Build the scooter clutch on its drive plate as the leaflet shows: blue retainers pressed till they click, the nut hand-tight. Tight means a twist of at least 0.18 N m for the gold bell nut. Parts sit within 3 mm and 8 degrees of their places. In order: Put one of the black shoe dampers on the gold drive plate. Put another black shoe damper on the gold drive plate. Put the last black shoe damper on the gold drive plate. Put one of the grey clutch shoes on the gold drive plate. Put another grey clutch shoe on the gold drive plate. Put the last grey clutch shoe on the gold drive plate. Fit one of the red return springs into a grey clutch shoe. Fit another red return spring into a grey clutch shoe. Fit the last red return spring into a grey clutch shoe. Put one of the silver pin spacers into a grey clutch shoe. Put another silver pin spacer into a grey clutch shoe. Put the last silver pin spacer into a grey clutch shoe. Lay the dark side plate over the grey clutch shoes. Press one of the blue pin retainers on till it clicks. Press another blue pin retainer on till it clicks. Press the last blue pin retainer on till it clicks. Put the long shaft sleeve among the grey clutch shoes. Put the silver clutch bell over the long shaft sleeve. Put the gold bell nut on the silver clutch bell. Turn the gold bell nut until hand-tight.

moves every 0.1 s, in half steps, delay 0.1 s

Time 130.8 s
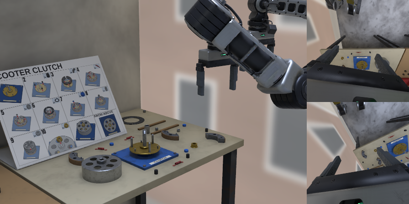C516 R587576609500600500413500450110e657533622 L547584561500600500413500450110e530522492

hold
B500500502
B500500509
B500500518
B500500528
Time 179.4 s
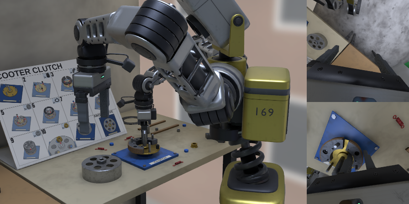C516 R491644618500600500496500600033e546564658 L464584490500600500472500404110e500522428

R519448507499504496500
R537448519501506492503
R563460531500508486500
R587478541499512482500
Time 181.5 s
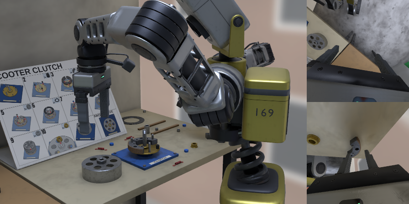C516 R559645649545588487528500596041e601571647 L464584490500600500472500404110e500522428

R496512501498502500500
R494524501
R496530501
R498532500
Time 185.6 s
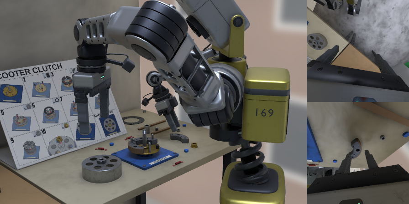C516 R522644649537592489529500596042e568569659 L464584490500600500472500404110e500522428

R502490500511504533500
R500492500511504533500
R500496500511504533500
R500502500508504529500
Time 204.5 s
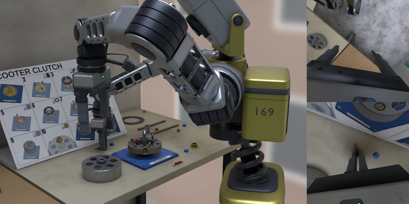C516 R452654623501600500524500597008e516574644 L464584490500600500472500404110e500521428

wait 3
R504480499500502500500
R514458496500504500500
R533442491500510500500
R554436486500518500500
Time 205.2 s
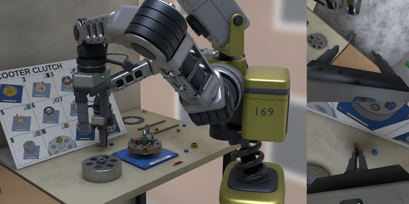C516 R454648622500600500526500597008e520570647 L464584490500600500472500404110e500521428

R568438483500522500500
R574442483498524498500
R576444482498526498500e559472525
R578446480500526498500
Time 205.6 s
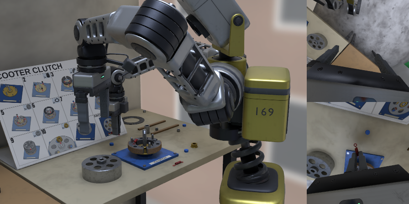C516 R469635619500600500542501591008e533563653 L464584490500600500472500404110e500522428

R582450479500526498500
R586458479500528498500
R588480478500528498500
R584506479500528498500
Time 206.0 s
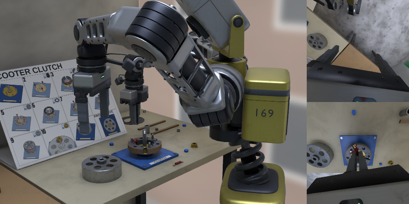C516 R485625615500600500558500582008e543561657 L464584490500600500472500404110e500522428

R562540484500520498500
R537562490498512498500
R516558496e498512498
R504540497500502500500
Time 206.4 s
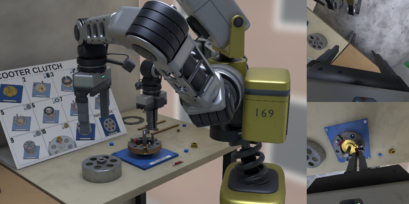C516 R498632611500600499570500572008e552565659 L464584490500600500472500404110e500522428

R500520500
hold
hold
hold
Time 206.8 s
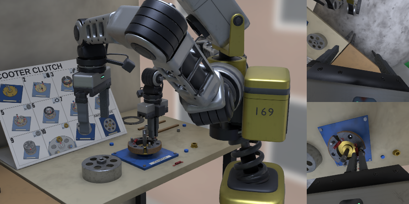C516 R499638611500600499570500571008e551566658 L464584490500600500472500404110e500521428

hold
R500504500
R500508500
R500508500
R500508500
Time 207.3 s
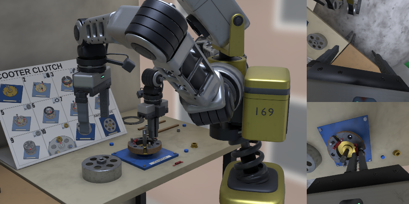C516 R499639611500600499570500571008e550566658 L464584490500600500472500404110e500521428

R500508500
R500508500
R500508500
R500508500
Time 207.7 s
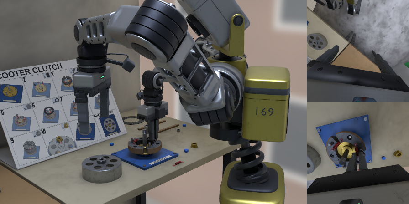C516 R499640611500600499570500571008e550567658 L464584490500600500472500404110e500521428

hold
hold
hold
R500500500500500500510
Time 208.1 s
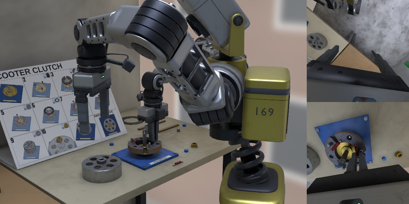C516 R499641611500600499570500571008e550567658 L464584490500600500472500404110e500521428

R500500500500500500505
hold
hold
hold
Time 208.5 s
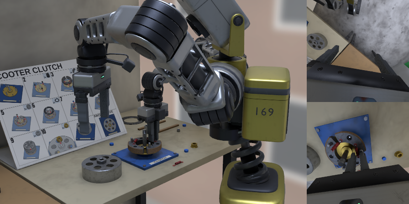C516 R499641611500600499570500571013e550567658 L464584490500600500472500404110e500521428

hold
R500476500
R502452498500498498500
R509440491497486496500
R514440484495472493503
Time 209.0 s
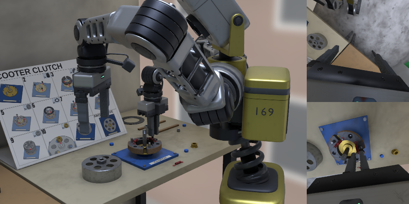C516 R499635611501600499569500573013e551566659 L464584490500600500472500404110e500521428

R517462481493466491500
R519486481493466491500
R519504481495464491500
R519512479496464488500
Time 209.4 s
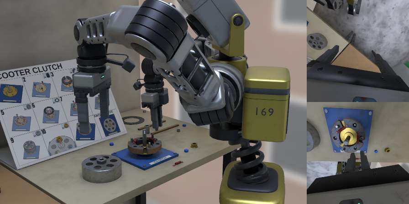C516 R504628606509599495545500589016e550564658 L464584490500600500472500404110e500521428

R521514481496464488500e472494492
R519514481496464488500
R519512481496464488500
R520514483498466488503
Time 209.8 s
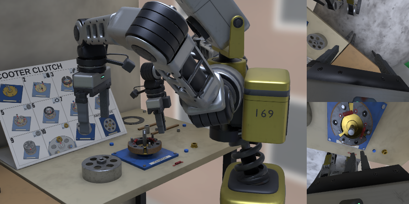C516 R508631602519598496519500598016e544563657 L464584490500600500472500404110e500522428

R520514483498466488500
R520514483500464490500
R520514483500464490500
R520514483500464488504
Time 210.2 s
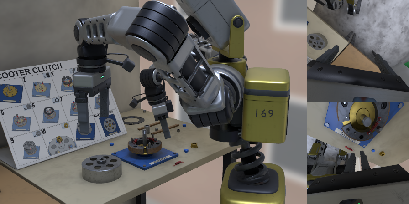C516 R513634598527596503491500600016e536564655 L464584490500600500472500404110e500522428

R520514485502466488500
R518514485502466490500
R518514485502464490500
R518514485504464489500
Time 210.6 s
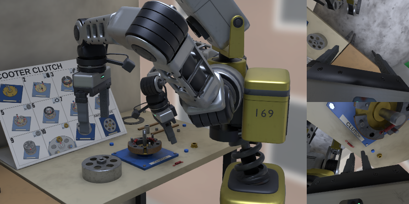C516 R517637594534593513465500594020e526566651 L464584490500600500472500404110e500522428

R518516485504464489500
R518516485505466491503e450506467
R516520485507466491500
R514524486505468493500
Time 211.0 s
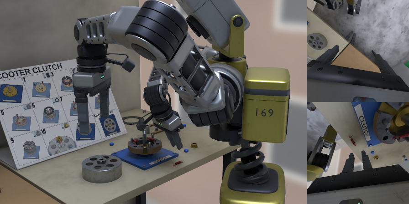C516 R521641591535590526441500581023e515568643 L464584490500600500472500404110e500521428

R509528491503478495500
R505528495502490498500
R502518500
R500506500500500500500
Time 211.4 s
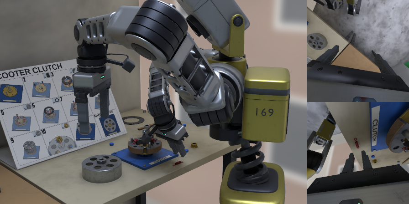C516 R522647590535588532433500574023e510572639 L464584490500600500472500404110e500522428

hold
hold
hold
R498516502
R496532503
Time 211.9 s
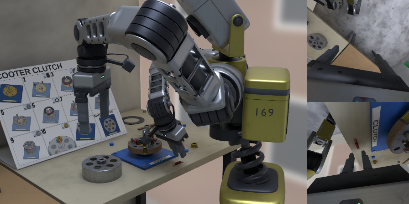C516 R522647590535588532433500574023e510573639 L464584490500600500472500404110e500522428

R498534500
R498524500
R500512500
hold
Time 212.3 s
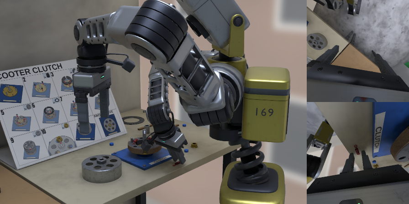C516 R522653590535588532433500574023e510576638 L464584490500600500472500404110e500522428

hold
R500500500500500500477
hold
hold
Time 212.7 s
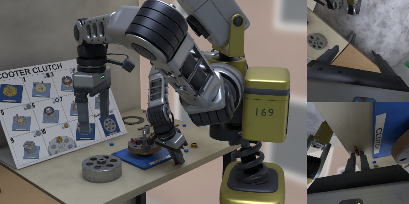C516 R522653590535588532433500574008e510576638 L464584490500600500472500404110e500522428

hold
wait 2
R501480506
R498462516500504500500
R497458545500512500500
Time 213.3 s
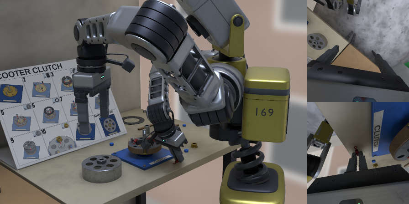C516 R521649592535588531434500575008e512573641 L464584490500600500472500404110e500522428

R497464573500518500500
R499474587500520500500
R498482593502522500500
R496490596502522500500e597482540
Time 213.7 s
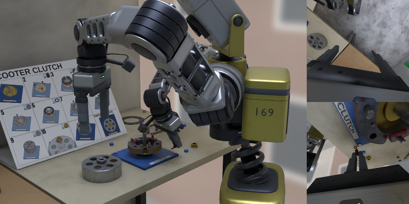C516 R521643610539589525446500584008e533567654 L464584490500600500472500404110e500522428

R496498594502522500500
R495516588502522500500
R496532578500518500500
R497542547500510500500
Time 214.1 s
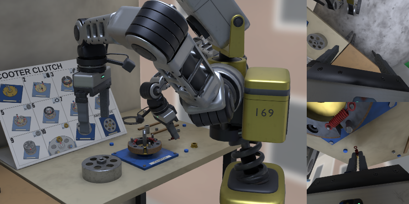C516 R520646629543588518460500592008e549567658 L464584490500600500472500404110e500522428

R499542518502504500500
R499532504
R500518500e498514498
R500508500e506512501
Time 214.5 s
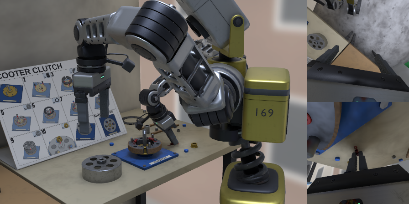C516 R520653631544588518462500592008e547570658 L464584490500600500472500404110e500522428

R500502500
hold
hold
hold
R500500500500500500515
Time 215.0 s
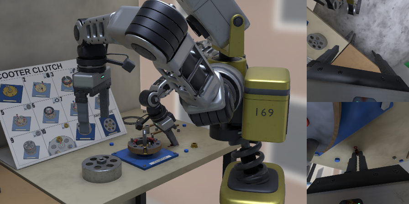C516 R520654631544588518462500592008e548571658 L464584490500600500472500404110e500522428

hold
hold
hold
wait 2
R500482498497500505500
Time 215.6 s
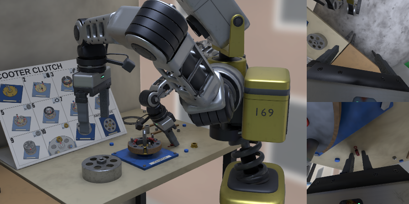C516 R520654631544588518462500592023e548571658 L464584490500600500472500404110e500522428

R498464498496500511500
R493466497491500522500
R491476495488500530500
R489482496487502532500
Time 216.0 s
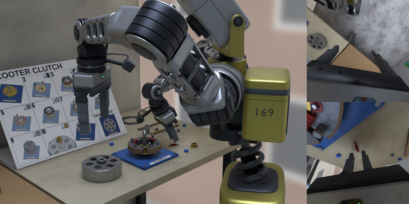C516 R519647631532594514462500592023e560569659 L464584490500600500472500404110e500522428

R489486496485500535500
R489490494485500535500
R491496495488500530500
R493510497491500520500
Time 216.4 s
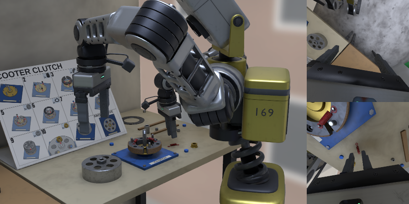C516 R517645630507600503462500593023e577570658 L464584490500600500472500404110e500522428

R496522499496500511500
R498518500
hold
hold
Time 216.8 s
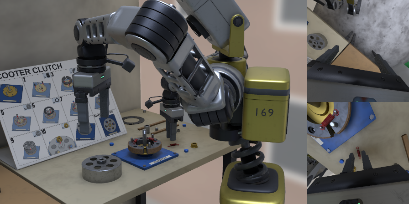C516 R516648629500600501462499593023e579570657 L464584490500600500472500404110e500522428

hold
hold
R500518500498500500500
R498532500
R498532500
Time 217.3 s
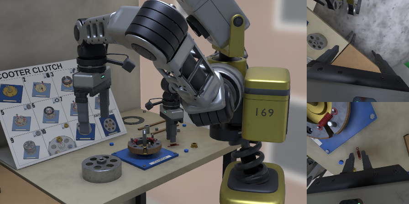C516 R516651630500600500462500593023e577571657 L464584490500600500472500404110e500522428

R498524500
R500512500
hold
hold
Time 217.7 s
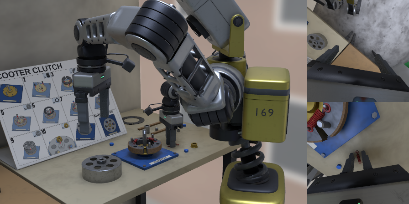C516 R516654629500600500462500593023e576571658 L464584490500600500472500404110e500522428

R500500500500500500477
hold
hold
hold
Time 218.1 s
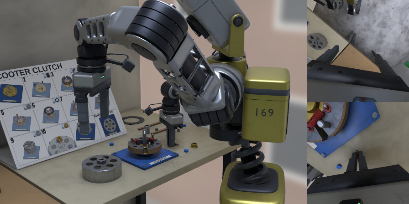C516 R516654629500600500462500593008e576571658 L464584490500600500472500404110e500522428

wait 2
R500476500
R497450496
R490426489500502500500
R483412478500502498500
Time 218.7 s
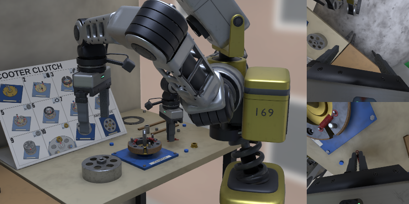C516 R515644628499600500463500593008e578570657 L464584490500600500472500404110e500522428

R470414462500504498500
R459426446500506498500
R447442431500506500500e404470509
R440460424500508500500e385460501
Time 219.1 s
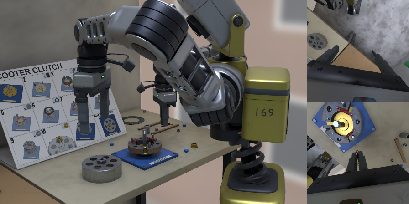C516 R506628617500600500466500594008e564566659 L464584490500600500472500404110e500522428

R437480421500508500500e377464490
R439500420498508500500e382476480
R450532435498506500500e404494478
R465558455498504500500e428512479
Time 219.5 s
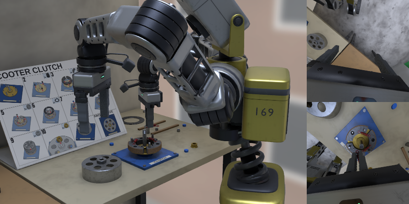C516 R493628601501600500472500596008e539560655 L464584490500600500472500404110e500521428

R482558476
R493544493500502502500
R500524500
hold
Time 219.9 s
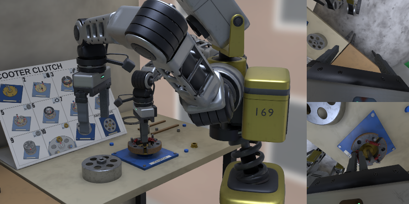C516 R491638598500600500473500596008e532564653 L464584490500600500472500404110e500522428

hold
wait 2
R500504502
R500508502500502502500
R500510502
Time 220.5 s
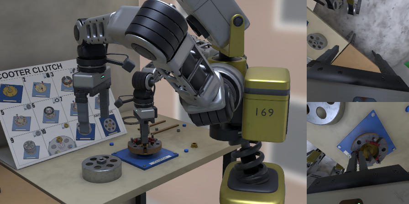C516 R491638598500600500473500596008e533564654 L464584490500600500472500404110e500522428

R502510500
R500508500
R500508500
R500510500
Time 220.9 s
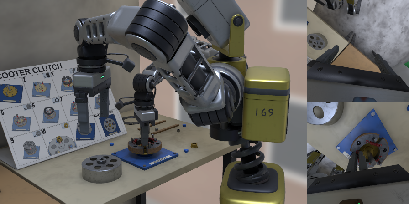C516 R491640598499600500474500597008e533565654 L464584490500600500472500404110e500522428

R500508500
R500504500
R500502500
hold
hold
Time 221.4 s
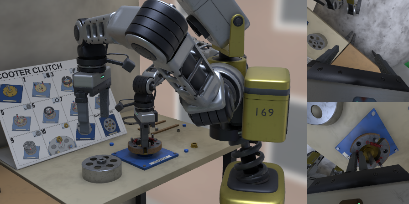C516 R491641598499600500474500597008e533566654 L464584490500600500472500404110e500522428

R500502500500500500510
R500502500500500500505
hold
hold
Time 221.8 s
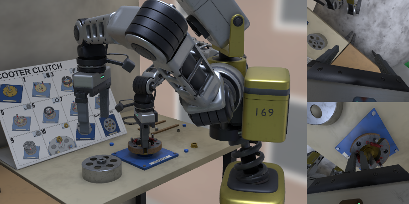C516 R491642598499600500474500597013e533566654 L464584490500600500472500404110e500522428

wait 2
R500476500
R500450500
R500424502
R503406508500498500500
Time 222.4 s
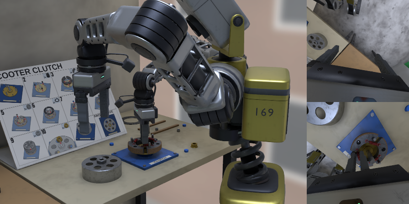C516 R491634598499600500474500597013e535562654 L464584490500600500472500404110e500522428

R511400521500492500500e540460508
R520408535500488500504
R529436560500482498500
R539470583500474498506
